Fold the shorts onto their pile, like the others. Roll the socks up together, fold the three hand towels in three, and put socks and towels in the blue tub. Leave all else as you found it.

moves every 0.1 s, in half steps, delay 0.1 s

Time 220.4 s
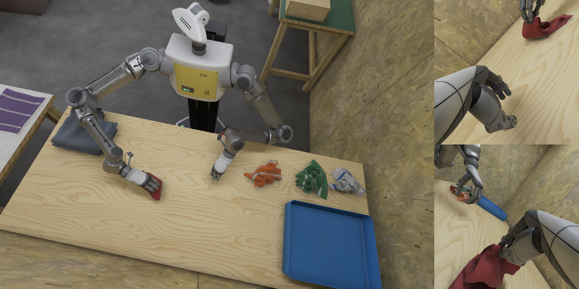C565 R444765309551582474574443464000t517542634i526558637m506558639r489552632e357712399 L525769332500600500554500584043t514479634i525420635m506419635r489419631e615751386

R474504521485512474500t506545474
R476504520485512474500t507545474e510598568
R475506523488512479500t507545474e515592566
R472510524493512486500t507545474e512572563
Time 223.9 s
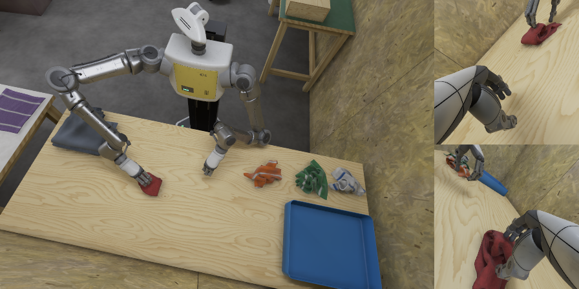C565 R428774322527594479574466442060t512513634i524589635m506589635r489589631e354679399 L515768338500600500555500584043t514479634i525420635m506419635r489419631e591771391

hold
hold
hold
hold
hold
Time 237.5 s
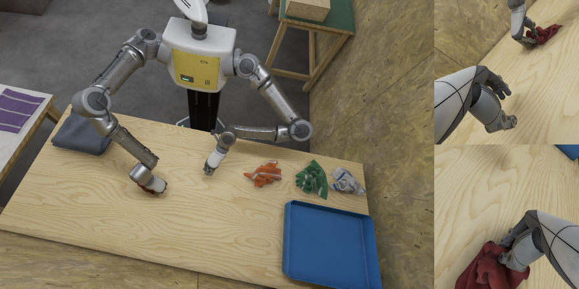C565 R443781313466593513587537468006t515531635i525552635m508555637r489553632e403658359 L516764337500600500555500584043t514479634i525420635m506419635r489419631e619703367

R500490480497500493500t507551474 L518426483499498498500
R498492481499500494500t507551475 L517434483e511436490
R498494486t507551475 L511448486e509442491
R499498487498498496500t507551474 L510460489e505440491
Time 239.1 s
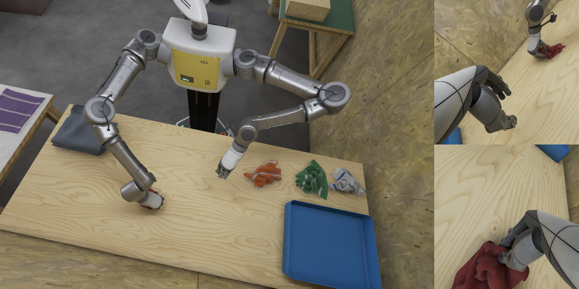C565 R443780294472595511590530468006t515532635i526552635m508555637r489553632e403673358 L530724322500600500554500584043t514479634i525420635m506419635r489419631e626648370

Rt507551474 B500502500
Rt507551474 B501508500
Rt507551474 B503517500
Rt507551474 B505525500
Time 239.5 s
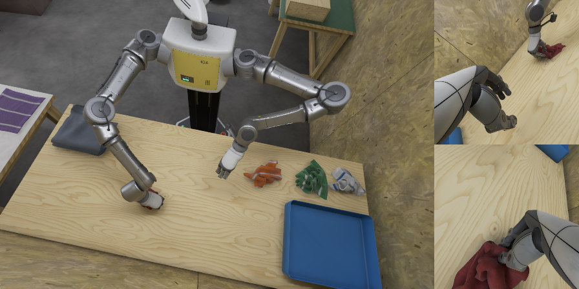C565 R444779293472595511590530468006t515532635i526552635m508555637r489553632e406673357 L531724322501600499554500584043t514479634i525420635m506419635r489419631e629648369

Rt507551474 B506533500
Rt507551474 B507540500
Rt507551474 B508546500
Rt507551474 B509552500
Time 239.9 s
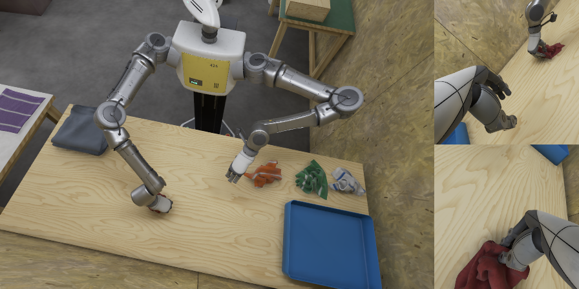C565 R456780288472595511590530468006t515532635i526552635m508555637r489553632e417673353 L543724317501600500554500584043t514479634i525420635m506419635r489419631e639649365

Rt507551474 B510557499
Rt507551474 B511562499
Rt507551474 B511565500
Rt507551474 B511567500
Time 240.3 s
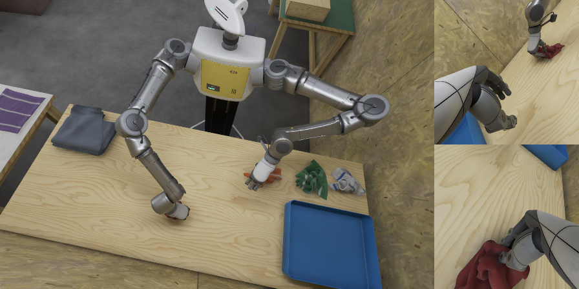C565 R478779280472595511590530468006t515532635i526552635m508555637r489553632e439673345 L566724309501600500554500584043t514479634i525420635m506419635r489419631e662648356

Rt507551474 B512568500
Rt507551474 B512569499
Rt507551474 B512568499
Rt507551474 B511566500
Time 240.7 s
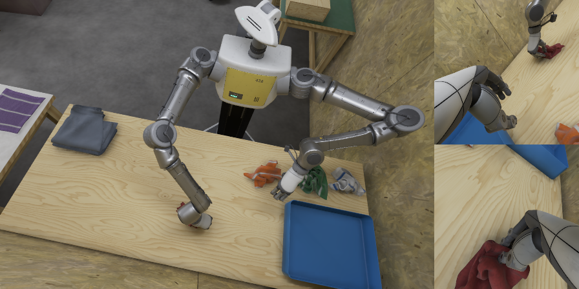C565 R506779270472595511590530468006t515532635i526552635m508555637r489553632e467673335 L594724299500600500554500584043t514479634i525420635m506419635r489419631e690648346

Rt507551474 B511562500
Rt507551474 B510559500
Rt507551474 B510554500
Rt507551474 B508549500
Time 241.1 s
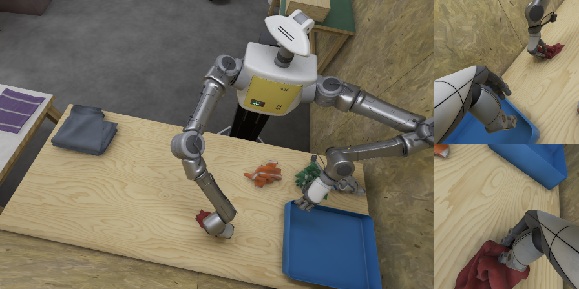C565 R535779260472595511590531468006t515532635i526552635m508555637r489553632e498673324 L622725288500600500555500584043t514479634i525420635m506419635r489419631e721648334

Rt507551474 B507542499
Rt507551474 B506535499
Rt507551474 B505527500
Rt507551474 B504520500
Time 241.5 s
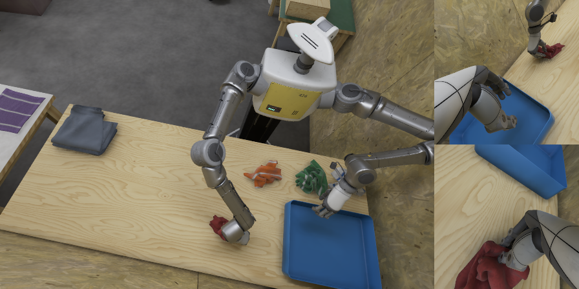C565 R550779254471595511589531467006t515532635i526552635m508555637r489553632e510673320 L637725283500600500555500584043t514479634i525420635m506419635r489419631e732648330

Rt507551474 B502512500
Rt507551474
Rt507551474
Rt507551474
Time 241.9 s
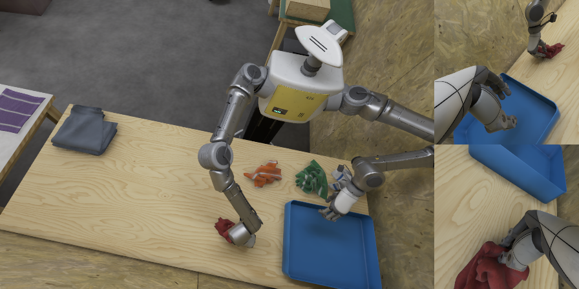C565 R555780252471595511589531468006t515532635i526552635m508555637r489553632e515673318 L643725281500600500555500584043t514479634i525420635m506419635r489419631e738648328

Rt507551474
Rt507550474
Rt507550474
Rt507551474
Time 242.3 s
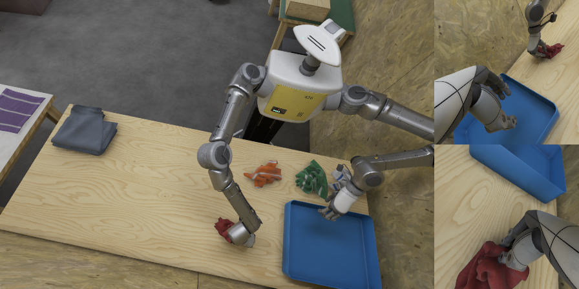C565 R555779252472595511590530467006t515532635i526552635m508555637r489553632e515673317 L642724281500600500555500584043t514479634i525420635m506419635r489419631e738648328

R497498504t507551474
Rt507551474
Rt507551474
Rt507551474
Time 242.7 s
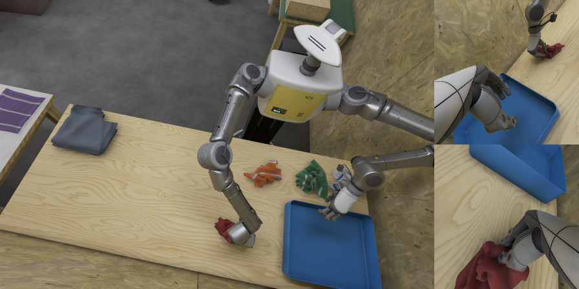C565 R555779252472595511590530467006t515532635i526552635m508555637r489553632e515673317 L642724281500600500555500584043t514479634i525420635m506419635r489419631e738648328

R499496503497500495500t507551474
R495492504495500489500t507551474
R492488506493500481500t507550474
R488484508491502476500t507550474
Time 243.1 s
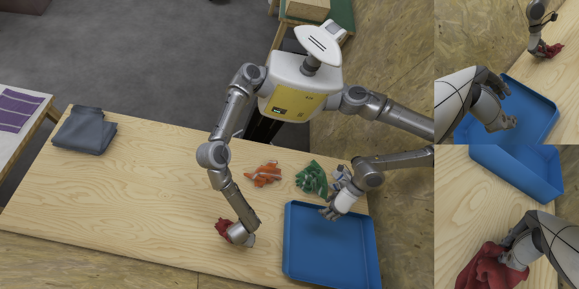C565 R555778252477597509591525467006t515532635i526552635m508556637r489553632e510673320 L642725281500600500555500584043t514479634i525420635m506419635r489419631e738648328

R486482509489502472500t507550475
R486482509488502470500t507550475
R486484509488502470500t507550475
R484482508489502472500t507550474m497481489
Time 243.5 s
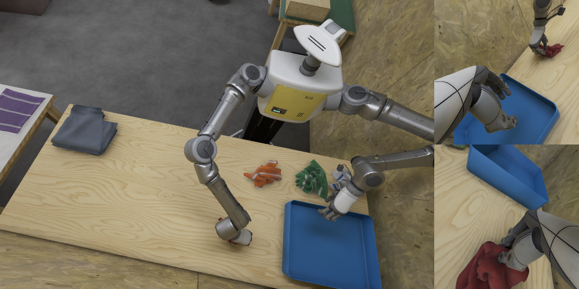C565 R553776253494600502593506465006t516533635i526553635m508556638r489553632e500676325 L642724281500600500555500584043t514479634i525420635m506419635r489419631e738648328

R482482509489502472500t507550474e454540539
R480482509488502470500t507549475e456544543
R479482512488504470500t507549475
R477482513488504470500t507549475
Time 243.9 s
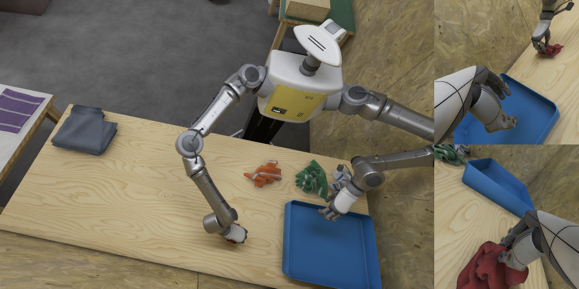C565 R551772254514599494592484464005t516533635i526553636m506557638r489553632e489684334 L642724281500600500555500584043t514479634i525420635m506419635r489419631e738649328

R477484513488502470500t507549475
R477486513489502472500t507549475
R477490513489504472500t507548474
R477494513488504470500t507548474e491576546
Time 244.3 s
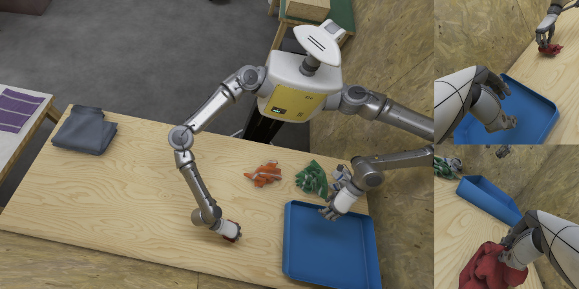C565 R547769256534593485586463464005t516534635i526554636m506557638r489553632e481694344 L642724281500600500555500584043t514479634i525420635m506419635r489419631e738649328

R476500514488504470500t507548474e500584547
R475502516488504470500t507548475e506584546
R475504516486506471500t507548475e512582545
R475506516487506473500t507548475e520580542
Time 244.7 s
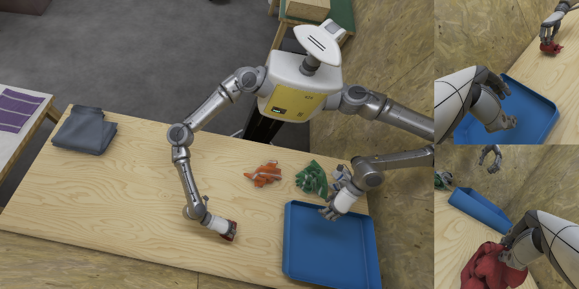C565 R541767258554581475573441466005t516535634i526554636m506557638r489553632e479713358 L642724281500600500555500584043t514479634i525420635m506419635r489419631e738648328

R476506516487506473500t507548475e527576534
R478506515487506473500t507547475e532570529
R476512516491506480500t507547475e529558524
R475520518497506488500t507547475e522544523
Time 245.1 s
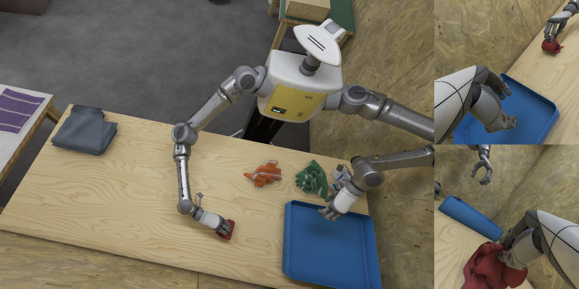C565 R537768260565568466561427469005t516535634i526555636m506557639r489553632e483724364 L642724281500600500555500584043t514479634i525420635m506419635r489419631e738649328

R479522516500506496500t507547475e514528516
R487520510t507547475
R494512507500502500500t507547475
R499504503t507547475
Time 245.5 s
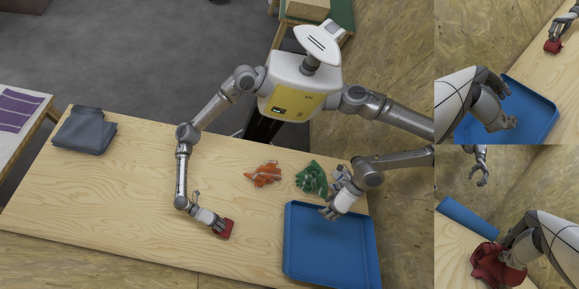C565 R532772263567564463556423468005t516535634i526555636m506557639r489553632e485731368 L642724281500600500555500584043t514479634i525420635m506419635r489419631e738648328

Rt507547475
Rt507547475
Rt507547475
Rt507547475
Rt507547475
R503498501t507547475
Rt507547475
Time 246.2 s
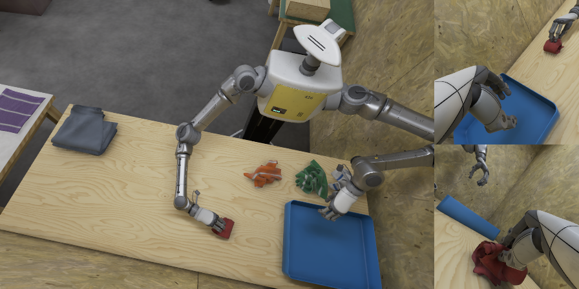C565 R532773263567565462556424468005t516535634i526555636m506557639r489553632e485731368 L642724281500600500555500584043t514479634i525420635m506419635r489419631e738649328

Rt507547475
Rt507547475
Rt507547475
Rt507547475
Rt507547475
Rt507547475
Rt507547475
Rt507547475r500498499
R500498504503502505500t504535484i495484492m500490492r500506500
R496500506507502514500t499506497i499510501m501515500r500522501
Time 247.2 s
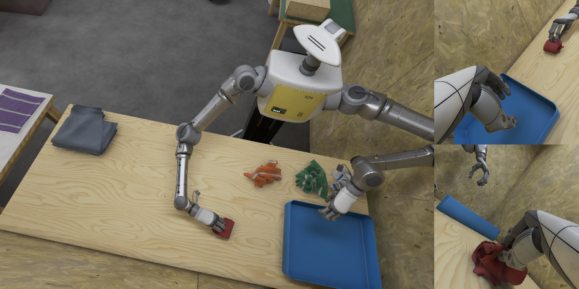C565 R532773263566565463556424468005t516535634i526555636m506558639r488553632e485731368 L642724281500600500555500584043t514479634i525420635m506419635r489419631e738649328

R496500506509500520500t497482500i501526501m500525498r500534501
R495498504510500522500t496474500i504529498m499530498r500524499
R495496504514500524500t495472500i502527497m499520497r500511498
R495496504515500526500t498488500i500512498m499509498r500506498
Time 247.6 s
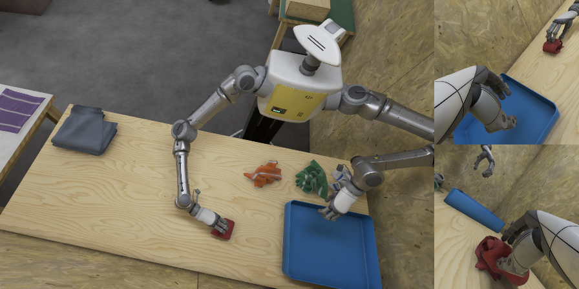C565 R531774264556576467566435462049t513518634i525582636m507585636r488584633e481726369 L642724281500600500555500584043t514479634i525420635m506419635r489419631e738649328

R495494504516500530500t500498500i499503500m500501499e469438481
R495494504519500531500m500499500
R494492505520500533500
R495492504518500534500i500499500
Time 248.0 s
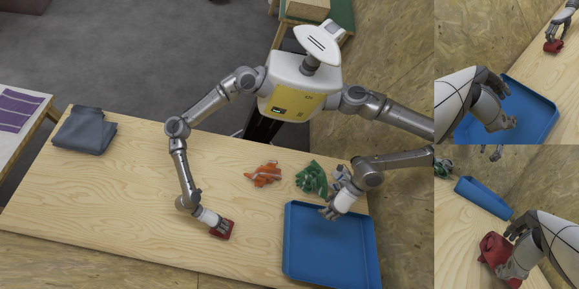C565 R529774265538590479578457455061t512512634i525589635m507589635r488589631e474714366 L642724281500600500555500584043t514479634i525420635m506419635r489419631e738649328

R497490504517500532500
R499490503516500530500
R501486502515500528500e504442461
R501484502515500528500
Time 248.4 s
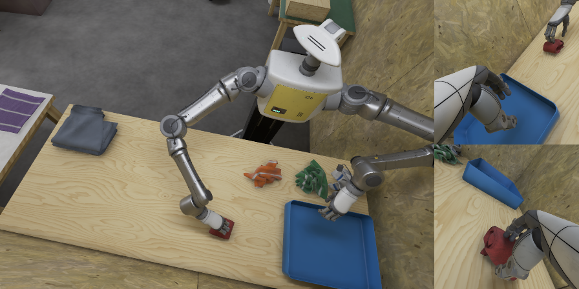C565 R527773266516598491585482451060t512513634i525589635m507589635r488589631e471701360 L642724281501600500555500584043t514479634i525420635m506419635r489419631e738649328

R502480504513500523500
R502480504510500517500
R499480503
R499480503
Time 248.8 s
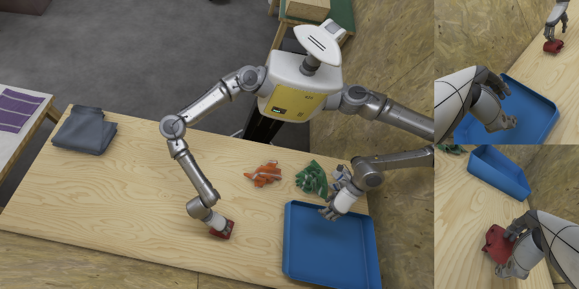C565 R527769266501600499587499450060t512513634i525589635m507589635r488589631e472691354 L642725281500600500555500584043t514479634i525420635m506419635r489419631e738648328

R501482502
R503480501
R503478501
R504476500
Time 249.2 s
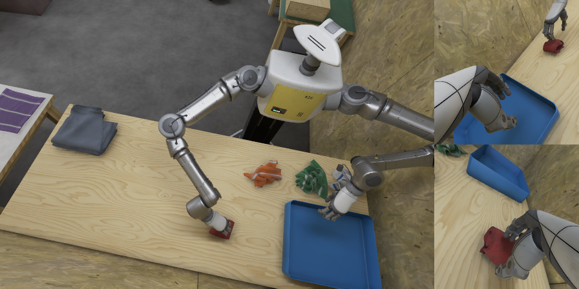C565 R527766266501600499587499450060t512513634i525589635m507589635r488589631e472689354 L642724281500600500555500584043t514479634i525420635m506419635r489419631e738648328

R508476498
R512476497
R508484498
hold
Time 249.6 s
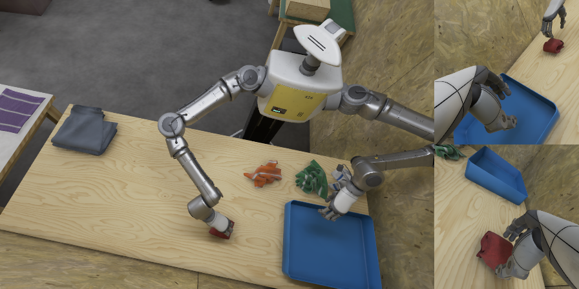C565 R529761265501600499587499450060t512513634i525589635m507589635r488589631e472687353 L642724281500600500555500584043t514479634i525420635m506419635r489419631e738648328

hold
R505488511500508500500 L502502499
R511478519501516502500 L502504495500502500500
R517466532501524502500 L505508491500506500500
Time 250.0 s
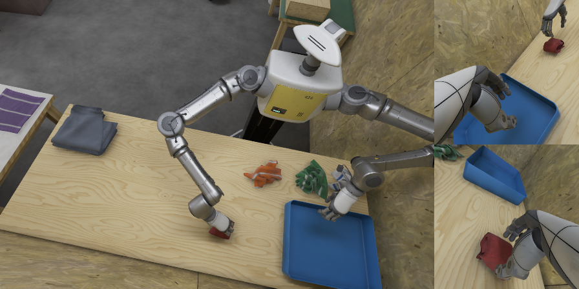C565 R529760266500600500585499447060t512513634i525589635m507589635r488589631e471686354 L642725280500600500555500584043t514479634i525420635m506419635r489419631e738649328

R521458541500530500500 L506512489500506500500
R524454546499532498500 L506512489500506500500
R524454546499532498500 L505512487500506500500
R525454544500532500500 L505512487500506500500
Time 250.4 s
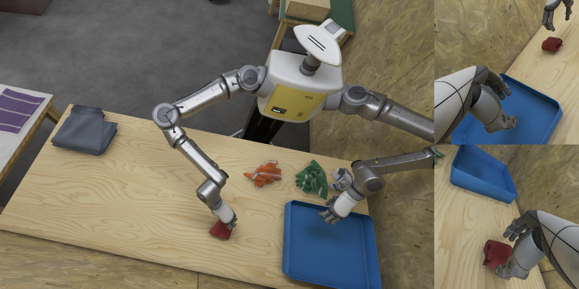C565 R534751274500600499572500430060t512513634i525589635m507589635r488589631e466681361 L643727278501600500559500581043t514479634i525420635m506419635r489419631e738649328

R525456544500534500500 L506514484498506501500
R525456544502534499500 L507512486498506501500
R524456542502532499500 L505512487501506502500
R519464535500526500500 L504510489500504500500
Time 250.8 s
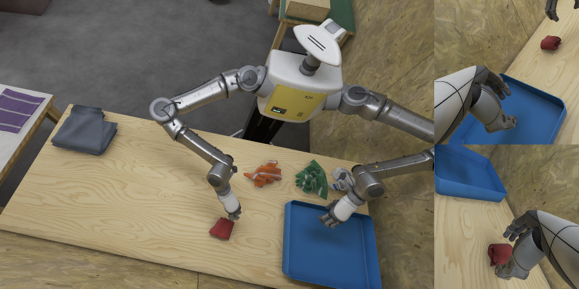C565 R539740284500600500550500413060t512513634i525589635m507589635r488589631e462681367 L644731274500600500563500578043t514479634i525420635m506419635r489419631e738651327

R513474527500518500500 L503506492500504500500
R507486514502510499500 L501502497
R503494505
hold
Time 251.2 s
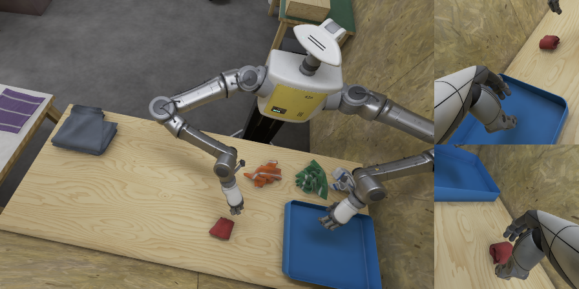C565 R541737288500600500542500409060t512513634i525589635m507589635r488589631e462681368 L645732272500600500564500577043t514479634i525420635m506419635r489419631e738651326

hold
B497500500
B489501500
B477503500
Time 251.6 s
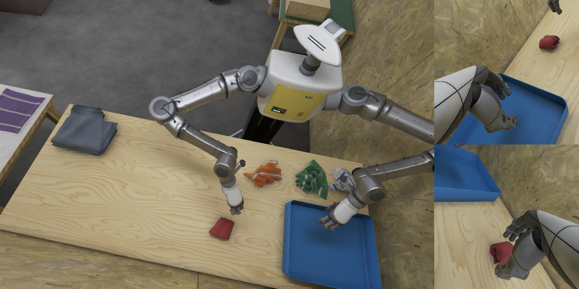C565 R541737288500600500542500409060t512513634i525589635m507589635r488589631e462681368 L645732273500600501564500577043t514479634i525420635m506419635r489419631e738651327

B466504501
B455505501
B446506501
B440507500
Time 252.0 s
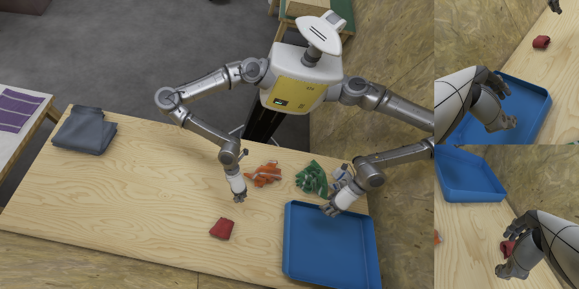C565 R546737304500600500542500409060t512513634i525589635m507589635r488589631e466681381 L650732289500600500564500577043t514479634i525420635m506419635r489419631e742651340

L501500502 B436507501
B434508501
B435508501
B438507501
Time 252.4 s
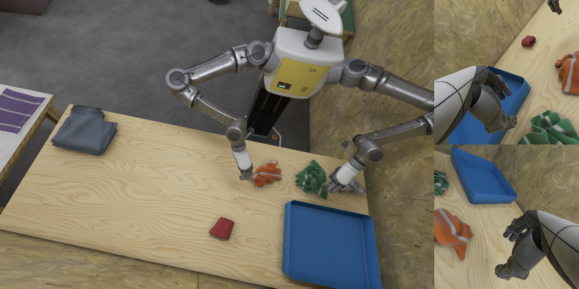C565 R554737330500600500542500409060t512513634i525589635m507589635r488589631e474681406 L658732315500600500564500577043t514479634i525420635m506419635r489419631e750651366

B443506501
B450506501
B459505500
B470503500
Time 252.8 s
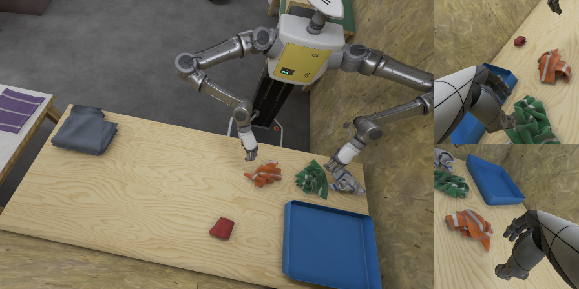C565 R562737352500600500543500410060t512513634i525589635m507589635r488589631e482681430 L666732338500600500564500577043t514479634i525420635m506419635r489419631e757651390

B482502500
hold
hold
hold
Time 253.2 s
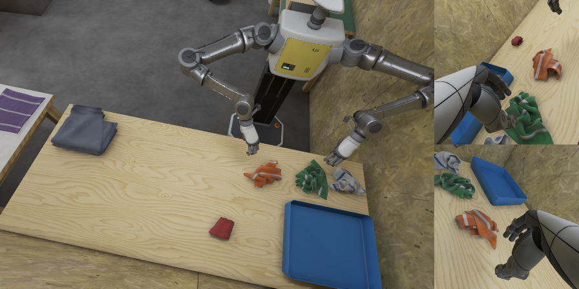C565 R564737358500600500543500410060t512513634i525589635m507589635r488589631e484681438 L667732344500600500564500577043t514479634i525420635m506419635r489419631e760651398

hold
hold
hold
hold
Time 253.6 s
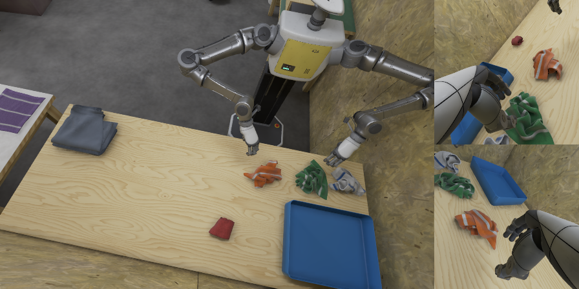C565 R564737358500600500543500410060t512513634i525589635m507589635r488589631e484681438 L667732344500600500564500577043t514479634i525420635m506419635r489419631e760651399

hold
hold
hold
R501504497500496500500t500501500i500499500r500499500 L488504503499504503500i500501500r500501500
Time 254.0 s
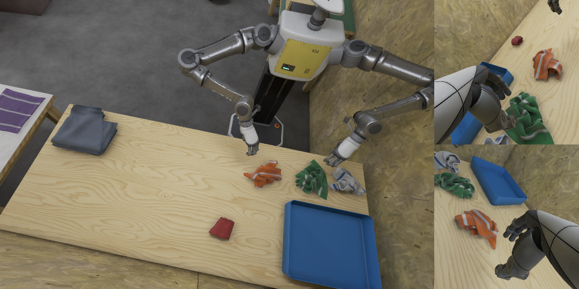C565 R563737358500600500543500410060t512513634i525589635m507589635r488589631e484681438 L667732344500600500564500577043t514479634i525420635m506419635r489419631e760651398

R503512488500490500500t501504500i500496500m500496500r500496500 L476514500496510506500t501496500i500504500m500504500r500504500
R505522478500484500500t501508500i500495500m500493500r500495500 L461524496495516509500t501490499i499506499m500503499
R505528469500478500500t501505500i500495500m500495500r500495500 L448530493494518511500t500500501i500501500m500501500r500501500
R506532466500476500500t501504500i500495500m500495500r500495500 L442534494493520512500t500501500i499500500m500500501r500501500
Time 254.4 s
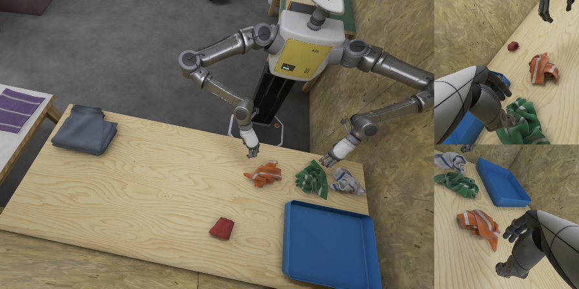C565 R564741353500600501553501415049t513519634i525584635m507583635r488584631e486682435 L659737343494600498571506570033t515473633i525424635m506422635r489422631e757657394

R505532469499476498500t501503500i500495500m500496500r500495500 L443534496493522512500t501487497i499508498m500505499
R506530471497476499500i500496500 L445532497493524514500t500499500i500501500m500501500
R506528471498474501500t500503500i500498500m500499500 L445534497492524515500t500496500i500502500m500502500
R507530468500474500500t501516497i499491498m500496499 L446536494492524515500t499508502i501495502m500498501
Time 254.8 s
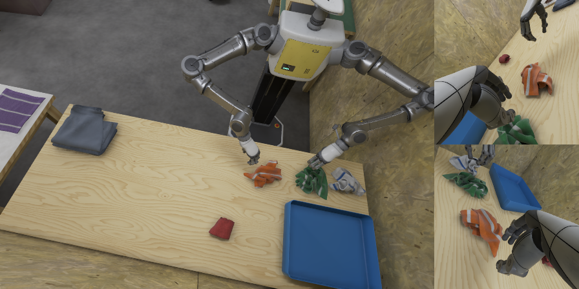C565 R565748347500600500566500425042t514521634i525579635m506579635r488580631e488683431 L648743341486599495580514559027t515469633i524427634m506424635r489423631e754665389

R507532468500474500500t500501500i500499500m500499500 L446536494492524515500
R505534469500470500500t500508499i500495500m500497500 L446536494491526518500
R504532471498468501500t499493501i501505501m500501501 L449536495491528518500i500499500
R506530475498468501500 L454536495491528518500
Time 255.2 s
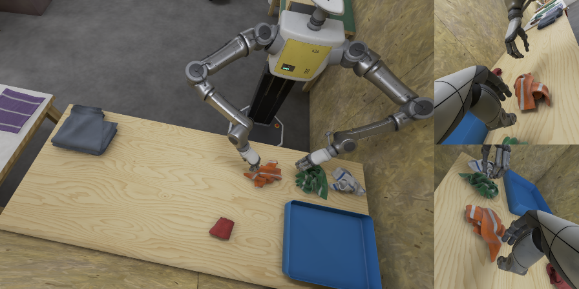C565 R567755340500600501580501440031t515528633i525575635m506577635r488580631e494684423 L636751339473596493587527541035t514475634i525424636m506423635r489423631e748677385

R506530480500470500500t499494501 L459534497491528518500
R507528481500468500500i500501500m500501500 L466532498491528518500
R505526487498468501500 L472532498491528518500
R506530493497472499500e531522472 L479536499492524515500
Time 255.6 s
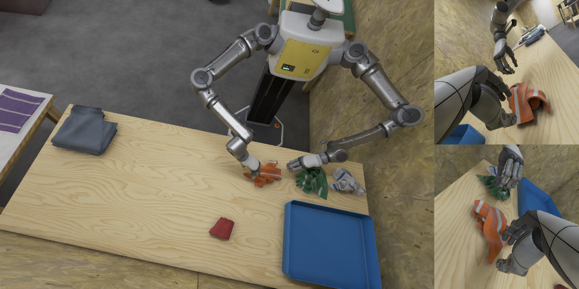C565 R568762335500600500592500461040t514523634i525579635m507578635r488580631e500687416 L627759338460592494589540520036t514475634i525423636m506423635r489423631e742686381

R505534497499478498500 L485540501494520511500
R504542500500488500500 L487550501
R505550502 L487560500
R504556503 L485564501498500501500
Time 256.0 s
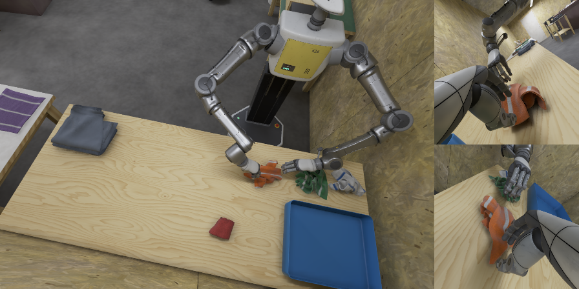C565 R569771334500600500596500473040t514522634i525579635m507579635r488580631e505692412 L623769338453588496588547508036t514475634i525423636m506423635r489423631e736694379

R505556502 L486560502
R501548502 L487544501
R501534502 L487526501
R501518502 L492512502
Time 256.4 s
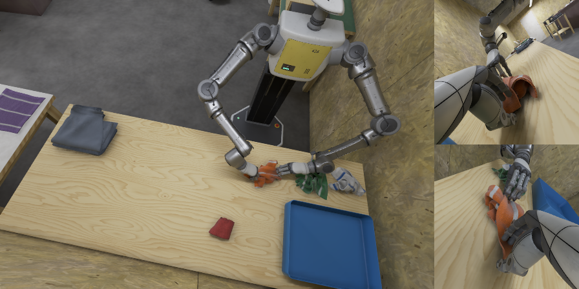C565 R570782334500600500596500473040t514523634i525579635m507579635r488580631e508699411 L620780337453588496588547508036t514475634i525423636m506423635r489423631e730704379

hold
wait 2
Lt500502500
R499504503t500503500i500499501m500499501r500498500 Lt500499500i500503500m500502500r500502500
R501508502501498502500t501505500i500496500m500496501r500495500 L497504499501500497500t501496500i500506500m500505500r500505500
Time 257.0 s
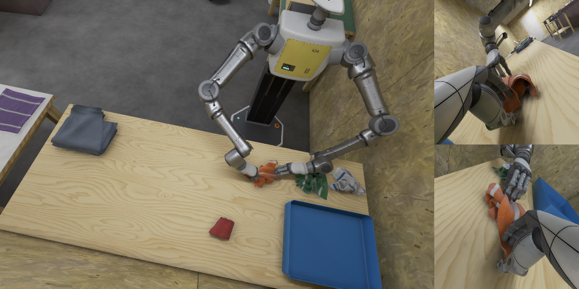C565 R570783334501600500596499473039t514523634i525578635m507578635r488579631e509701411 L620781338453588495588547508035t515474634i525423636m506423635r489423631e729705379

R501510502t501505500i500496500r500495500 L495506498502500495500i500506500m500505500r500505500
R501512502500500500500t501505500i500495500m500496501r500495500 L495506498502500495500t500497501i500506500m500505500r500505500
R499510503t501504500i500496500m500496500r500495500 L496504500502500495500t500498501i500506500m500505500r500505500
R499510503502500499500t501504500i500496500m500496501r500495500 L494504501501500493500t500498501i500506500m500505500r500505500
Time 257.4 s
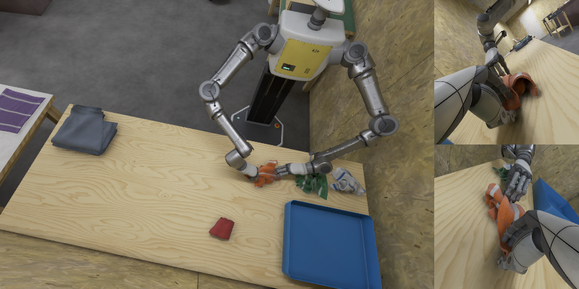C565 R571783333502600499596498473028t515529634i525573635m507572635r488574631e510702411 L619782337456590496589544508022t516468634i525430636m506429635r489429631e727703377

R501510502t501504500i500495500m500496501r500495500 L492504502t500497500i500507500m500505500r500505500
R499510503500500500500t501504500m500496501r500495500 L494504501500500496500t501497500i500507500m500505500r500505500
R499510503500500500500t501504500i500496500m500496500r500495500 L495504503499500494500t500497501i500507500m500505500r500505500
R499510503t501504500i500495500m500496500r500495500 L495504503501500493500t500498501i500507500m500505500r500505500
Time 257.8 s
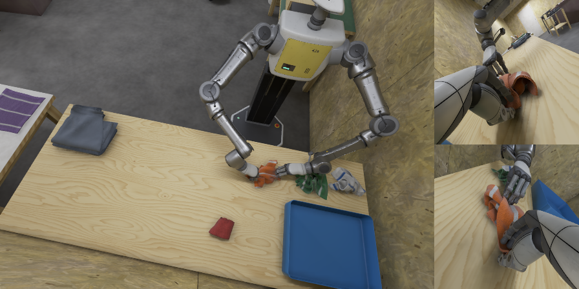C565 R572783333503600499596497474020t516533634i525569635m507568635r488568631e510702411 L619782337459591497591541508011t516463634i525438636m506434636r489434631e726702376

R499510503502500499500t501504500r500495500 L495504503502500495500t500497500i500507499m500505499r500505500
R499508503t501504500i500495500m500497501r500495500 L494504501500500496500t501496500i500508498m500506500r500505500
R500508504500500500500t501504500i500495500m500497501r500494500 L494504501499500494500m500505500r500506500
R502510504500500500500t501504500i500495500m500497501r500494500 L495504503t500497500m500505500r500506500
